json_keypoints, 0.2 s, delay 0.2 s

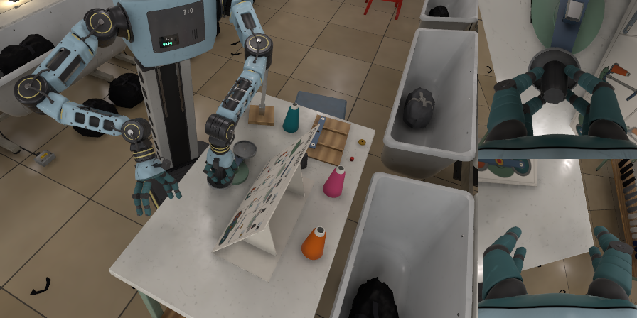R 542 -288 130, 64 -7 -77, 34 -87 36, 106, tips 18 -61 131, 19 61 131, -19 61 131, -19 -61 131. L 506 -63 77, 1 0 -100, 74 67 0, 29, tips 22 18 130, 19 -27 131, -19 -12 128, -19 15 129. Base. Camera 1119 -396 942, -56 37 -74, 52 85 3
{"right": {"points": [466.0, -279.8, 222.4, 520.8, -233.2, 107.6, 563.7, -342.5, 152.7], "thumb": [18.2, -60.8, 131.0], "index": [18.6, 61.2, 131.1], "middle": [-18.6, 61.3, 131.0], "ring": [-18.6, -61.1, 131.4]}, "left": {"points": [505.4, -62.8, 197.0, 524.0, -46.9, 77.0, 488.0, -79.6, 76.9], "thumb": [22.4, 17.7, 129.7], "index": [18.6, -27.1, 131.5], "middle": [-18.6, -11.8, 128.3], "ring": [-18.6, 14.7, 128.9]}, "base": [0.0, 0.0, 0.000]}

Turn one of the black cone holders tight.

{"right": {"points": [465.5, -278.4, 223.2, 520.3, -232.1, 108.2, 563.2, -341.3, 153.6], "index": [18.6, 61.4, 131.2], "middle": [-18.6, 61.3, 131.1]}, "left": {"points": [504.5, -59.2, 195.9, 530.2, -36.5, 76.1, 478.9, -80.5, 75.8], "thumb": [18.8, 31.9, 130.7], "index": [18.6, -32.1, 130.4], "middle": [-18.6, -41.1, 130.8], "ring": [-18.6, 31.7, 130.9]}, "base": [0.1, 0.1, 0.000]}
